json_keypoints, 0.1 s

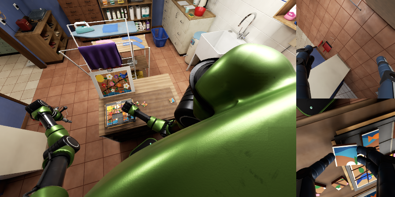R 414 -112 74, 17 18 -97, 54 81 24, 43, tips 0 -30 145, 12 30 146, -12 30 146. L 712 356 215, 47 10 -88, -86 -18 -48, 126, tips 0 75 145, 12 -74 147, -12 -74 147. Base. Head -37 61. Camera 87 -38 987, 38 -29 -88, -60 -80 0
{"right": {"points": [393.3, -133.4, 190.7, 396.5, -137.9, 66.7, 430.6, -86.6, 82.0], "thumb": [0.0, -30.4, 145.2], "index": [11.5, 30.0, 146.3], "middle": [-11.5, 30.2, 146.4]}, "left": {"points": [655.5, 344.1, 320.0, 649.1, 342.8, 179.7, 774.6, 369.1, 249.7], "thumb": [0.0, 75.2, 145.4], "index": [11.5, -74.1, 146.5], "middle": [-11.5, -74.1, 146.5]}, "base": [0.0, 0.0, 0.000], "head": [-0.641, 1.069]}

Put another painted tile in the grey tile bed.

{"right": {"points": [417.0, -109.8, 184.3, 416.7, -110.3, 61.9, 435.6, -66.3, 71.3], "thumb": [0.0, -21.3, 142.7], "index": [11.5, 22.4, 144.7], "middle": [-11.5, 22.6, 144.8]}, "left": {"points": [655.5, 344.2, 319.7, 649.1, 343.0, 179.4, 774.6, 369.2, 249.5]}, "base": [0.0, 0.2, 0.000], "head": [-0.640, 1.068]}
